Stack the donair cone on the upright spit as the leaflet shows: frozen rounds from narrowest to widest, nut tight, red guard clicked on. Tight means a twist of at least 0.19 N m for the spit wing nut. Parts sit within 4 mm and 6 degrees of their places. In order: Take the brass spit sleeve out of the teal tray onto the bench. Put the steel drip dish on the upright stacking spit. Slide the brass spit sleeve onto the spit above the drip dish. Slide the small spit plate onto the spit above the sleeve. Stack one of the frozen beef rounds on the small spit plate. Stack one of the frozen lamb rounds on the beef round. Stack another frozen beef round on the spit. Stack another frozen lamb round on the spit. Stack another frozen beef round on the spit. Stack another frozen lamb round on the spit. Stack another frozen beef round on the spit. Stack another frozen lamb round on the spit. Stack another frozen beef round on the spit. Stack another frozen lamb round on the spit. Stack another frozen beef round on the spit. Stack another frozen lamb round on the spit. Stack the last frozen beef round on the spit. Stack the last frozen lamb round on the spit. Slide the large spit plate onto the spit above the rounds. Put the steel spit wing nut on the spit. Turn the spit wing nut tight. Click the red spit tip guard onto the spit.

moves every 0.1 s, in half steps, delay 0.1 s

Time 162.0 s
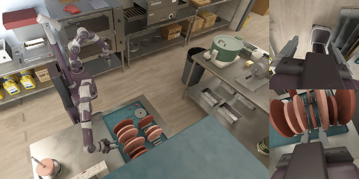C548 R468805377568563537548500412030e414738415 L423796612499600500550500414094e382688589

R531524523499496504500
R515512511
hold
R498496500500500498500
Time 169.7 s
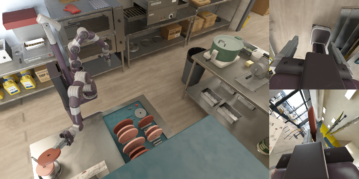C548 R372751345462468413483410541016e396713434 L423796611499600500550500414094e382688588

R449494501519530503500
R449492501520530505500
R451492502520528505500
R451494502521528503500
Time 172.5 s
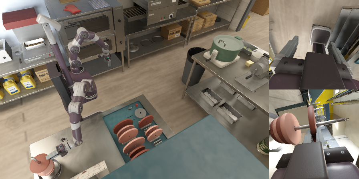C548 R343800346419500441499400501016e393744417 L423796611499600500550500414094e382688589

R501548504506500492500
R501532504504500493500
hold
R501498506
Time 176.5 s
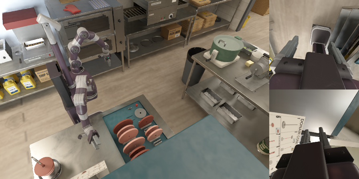C548 R439780363560478423534420550030e402728428 L423796612499600500550500414094e382688588

R559494522492470525500
R558494524491470523500
R556494525489468523500
R554496525490468525500
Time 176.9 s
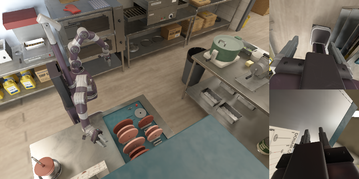C548 R452779367578485440535430563030e404725429 L423796612499600500550500414094e382688588

R552498526490470525500
R550498526489470523500
R550498526489470523500
R548502527490470525500
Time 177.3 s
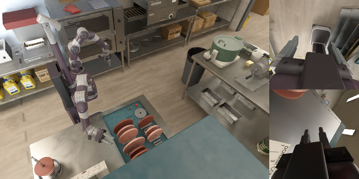C548 R464779372591496460531442575030e406721429 L423796612499600500550500414094e382688588

R546502525488470526500
R546502525488472524500
R544502526487472522500
R542502528488470524500
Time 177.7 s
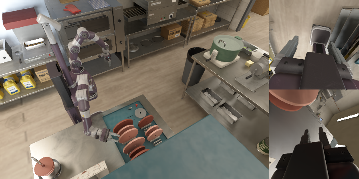C548 R473779377597509477525452584030e409719430 L423796612499600500550500414094e382688588

R540504527488470524500
R540504527487472522500
R538504527487472520500
R536506526485472522500
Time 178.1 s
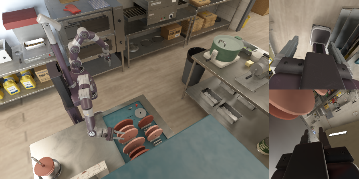C548 R484781383596527499510466593030e415717430 L423796612499600500550500414094e382688589

R536506526485472522500
R536506526485472520500
R536506526485472520500
R533508525483472521500
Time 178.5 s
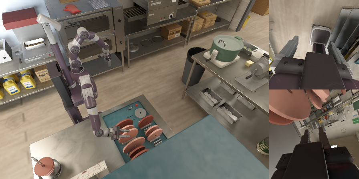C548 R492782388590541513496476597030e420717430 L423796612499600500550500414094e382688589

R531508525482472519500
R531508525482472517500
R531508525482472517500
R531506523482474519500
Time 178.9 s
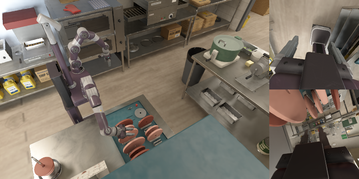C548 R500785394577558526476489596030e429718431 L423796612499600500550500414094e382688589

R531508523482474519500
R531510525482472517500
R536520526483474515500
R543536530485480512500
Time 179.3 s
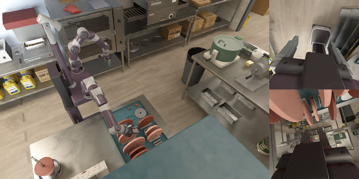C548 R508788399562571532457497590030e437721433 L423796612499600500550500414094e382688589

R547550531490488509500
R545554530
R539552525
R533548523500500498500
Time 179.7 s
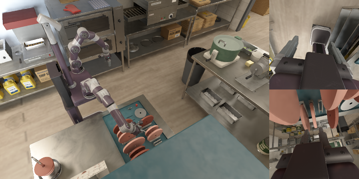C548 R518799406555577532450499587030e445729434 L423796612499600500550500414094e382688589

R523534517
R510514508
hold
hold
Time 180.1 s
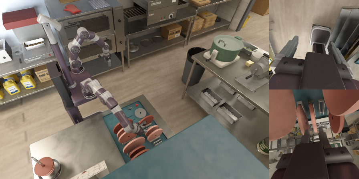C548 R523805408555577532450500587030e448732435 L423796612499600500550500414094e382688589

hold
hold
hold
R496498499
hold
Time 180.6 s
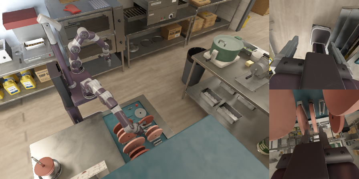C548 R523805408556576532450500587030e448732435 L423796612499600500550500414094e382688589

hold
R496496501
hold
R500500502
R515518511
R528536522498500500500
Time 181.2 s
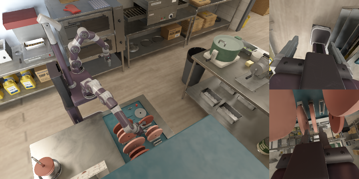C548 R523805408556576532450500587030e448732435 L423796612499600500550500414094e382688589

R535548524
R535548522
R530542519
R523534517
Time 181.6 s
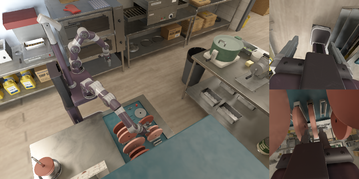C548 R531816413555577532450500587030e454743437 L423796612499600500550500414094e382688589

R511518510
hold
hold
hold
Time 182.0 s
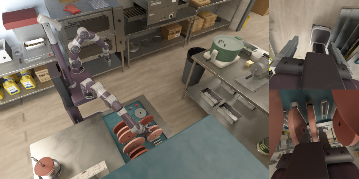C548 R534820415556577532450500587030e455746437 L423796612499600500550500414094e382688589

R498498500
R498498500500500500470
hold
hold
hold
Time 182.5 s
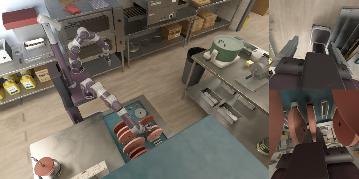C548 R534820415555577532450500587016e455746437 L423796612499600500550500414094e382688589

R498478500
R498442500
R498410500
R496390501500500498500
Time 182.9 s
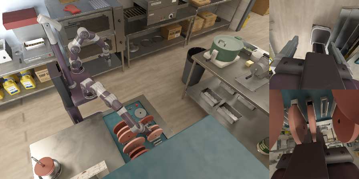C548 R534815415555577532450500587016e455742438 L423796612499600500550500414094e382688589

R498384500
R498384499
R495390495503502497500
R487394489506508492500
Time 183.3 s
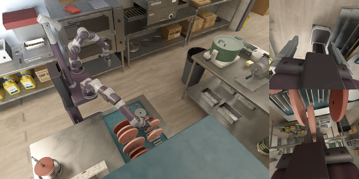C548 R534792415555577531450501587016e452728440 L423796612499600500550500414094e382688589

R474414480511514487500
R461446471514518482500
R456474466517522479500
R454484464519524479500
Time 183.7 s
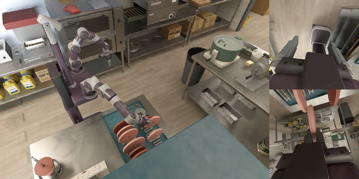C548 R529775410565569531459498591016e445717440 L423796612499600500550500414094e382688589

R454484464520524480500
R452484465519524479500
R452484465517524479500
R449484463517524477500
